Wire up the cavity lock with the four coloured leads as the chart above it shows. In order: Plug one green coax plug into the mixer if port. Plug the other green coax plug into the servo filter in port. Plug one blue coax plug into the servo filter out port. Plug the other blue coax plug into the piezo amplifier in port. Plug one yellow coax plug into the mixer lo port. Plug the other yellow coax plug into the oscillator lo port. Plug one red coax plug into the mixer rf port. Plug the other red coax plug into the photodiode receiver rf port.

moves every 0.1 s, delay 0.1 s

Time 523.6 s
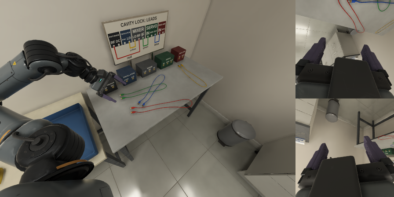C552 R618590194533578553406520528094e556555097 L460599336561579508544458579094e356567293 E555552

hold
R500498500 L500499500
R500495500e500495500 L500495500e500495500
R500490500e500490500 L500490500e500489500
R500485500e500485500 L500485500e500484500
R500481500e500481500 L500482500e500481500
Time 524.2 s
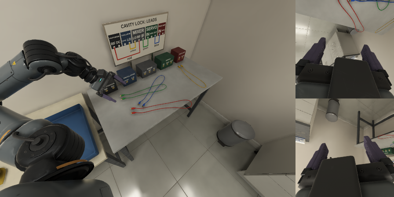C552 R618589194533578553406520528094e556555097 L460599336561579508544458579094e356568293 E555552

R500478500e500477500 L500478500e500479501
R500474500e499474501 L500474500e501477501
R500475500e499475501 L500474500e501478501
R500479500e500479500 L500478500e500480501
R500481500e500480500 L500480500e500479500
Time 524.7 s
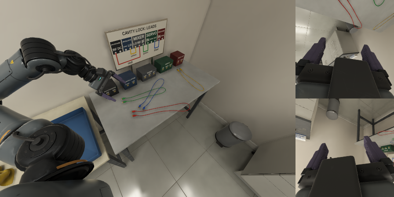C552 R618588194533578553406520528094e556554097 L460597336561579508544458579094e356568294 E555552

R500480500e500480500 L500480500e500479499
R500480500e500481500 L500481500e500481500
R500482500e501482500 L500482500e500481500
R500479500e500479500 L500479500e500479500
R500479500e500479500 L500479500e500479499
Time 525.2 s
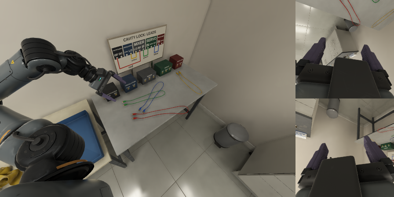C552 R618588194533578553406520528094e556554097 L460598336561579508544458579094e356568294 E555552

R500481500e500481500 L500482500e500481500
R500481500e500481500 L500481500e500481500
R500481500e500481500 L500481500e500481500
R500481500e500481500 L500481500e500481500
R500480500e500480500 L500480500e500480500
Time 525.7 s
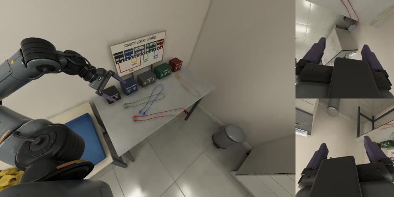C552 R618588194533578553406520528094e556554097 L460598336561579508544458579094e356568294 E555552

R500480500e500480500 L500480500e500480500
R500480500e500480500 L500480500e500480500
R500481500e500481500 L500481500e500480500
R500482500e501481500 L500482500e500481500
R500480500e501480500 L500480500e500480500
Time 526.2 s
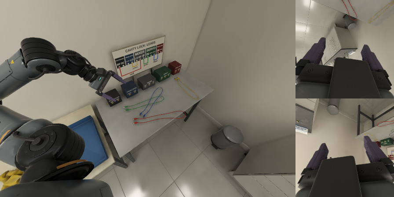C552 R618588194533578553406520528094e556554097 L460598336561579508544458579094e356568294 E555552

R500480500e501481500 L500480500e500478499
R500484500e501484500 L500484500e499480498
R500489500e501489500 L500489500e499486499
R500494500 L500494500e500493500
hold
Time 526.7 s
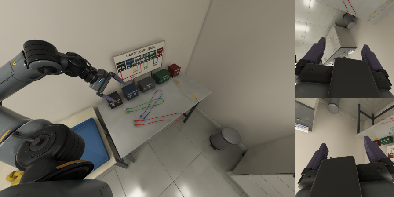C552 R618590194533578553406520528094e556555097 L460599336561579508544458579094e356568293 E555552

hold
hold
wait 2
B501500501
B503499505
B508497512
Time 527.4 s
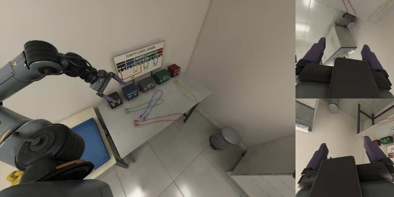C552 R618590194533578553406520528094e557555097 L460600336561579508544458579094e356568293 E555552

B512495519
B517494526
B521493532
B524492538
B528491544
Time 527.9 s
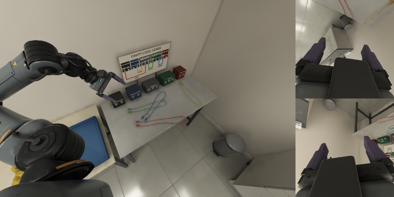C552 R618590194533578553406520528094e557555097 L460600336561579508544458579094e356568293 E555552

B532490550
B536489555
B538488559
B541488563
B544487568
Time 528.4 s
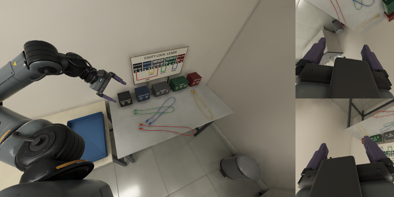C552 R618590194533578553406520528094e557555097 L460600336561579508544458579094e356568293 E555552

B547486572
B549486575
B550486577
B551485579
B552485581
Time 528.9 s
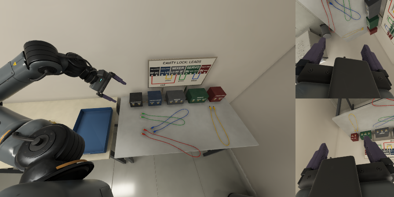C552 R618590194533578553406520528094e557555097 L460600336561579508544458579094e356568293 E555552

B553485582
B554485582
B554485582
B553485582
B552485580
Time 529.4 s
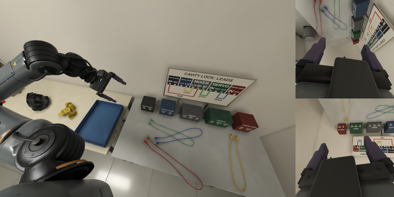C552 R618590194533578553406520528094e557555097 L460600336561579508544458579094e356568293 E555552

B551485578
B549486576
B547486574
B546487571
B544487567
